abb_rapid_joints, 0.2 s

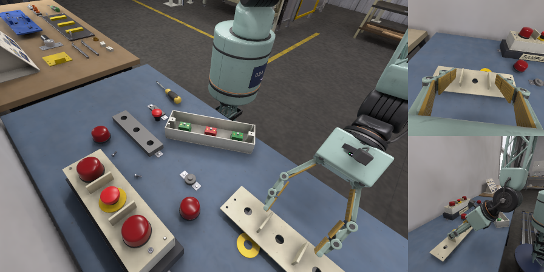R joints 29 52 117 -109 45 -14, 618 -587 90, -1 -77 -64, -100 1 0, 124. Torso joints 226. Base. Camera 557 -883 569, -43 52 -74, 71 70 8
MoveAbsJ [29.1,51.8,116.8,-109.0,45.3,-13.8], vmax, fine, tool0;
g_MoveTo 124.3;
Set_torso [225.9];
Set_base [0.0,0.0,0.0];

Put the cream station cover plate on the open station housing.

MoveAbsJ [29.3,52.0,117.0,-110.2,45.1,-13.6], vmax, fine, tool0;
